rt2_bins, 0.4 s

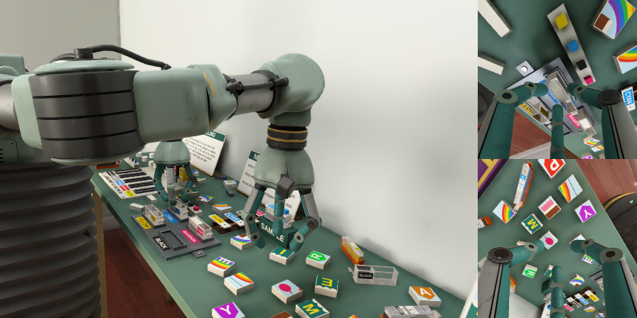R 409 -542 129, 0 0 -100, -34 94 0, 45, tips 0 -30 147, 26 15 147, -26 15 147. L 407 -138 53, 0 -13 -99, 100 -1 0, 33, tips 0 25 147, 21 -12 145, -22 -12 146. Base. Camera 64 -918 390, 55 79 -26, 83 -56 5

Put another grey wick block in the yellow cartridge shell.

0 128 128 128 128 128 128 175 128 128 128 128 128 128 128 128 128 128 128 137 128 128 128 191 128 128 128 125 129 128 127 127 128 128 128 128
